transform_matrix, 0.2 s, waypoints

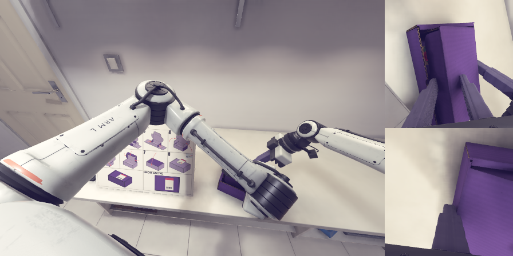R 598 -50 60, -1 44 -90, -100 1 1, 0. L 465 -44 106, 60 -1 -80, 80 -1 60, 42. Base. Head 26 38. Camera 147 38 556, 71 35 -62, 44 -90 0
right matrix: -0.018 -1.000 -0.005 0.598 -0.898 0.013 0.440 -0.050 -0.440 0.013 -0.898 0.060; gripper: 0.000
left matrix: 0.013 0.803 0.595 0.465 1.000 -0.009 -0.008 -0.044 -0.001 0.595 -0.803 0.106; gripper: 0.042
base: 0.000 0.000 0.000
head: 0.454 0.665

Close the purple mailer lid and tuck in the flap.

right matrix: -0.018 -1.000 -0.006 0.598 -0.898 0.013 0.439 -0.050 -0.439 0.014 -0.898 0.060
left matrix: 0.013 0.796 0.605 0.464 1.000 -0.011 -0.006 -0.044 0.002 0.605 -0.796 0.103; gripper: 0.045
